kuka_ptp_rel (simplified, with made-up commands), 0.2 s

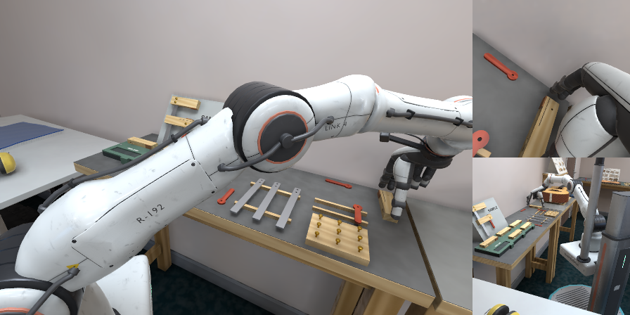R joints 3 51 46 11 71 -77, 852 75 40, 0 0 -100, 71 70 0, 136, tips 21 -15 175, 34 148 177, 9 148 178, -14 57 94, -31 55 85. Torso joints 388. Base. Camera 216 -267 392, 35 84 -42, 93 -36 6

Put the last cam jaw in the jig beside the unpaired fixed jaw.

PTP_REL {A1 -0.01, A2 -0.01, A3 1.39, A4 0.91, A5 -1.46, A6 -0.35}
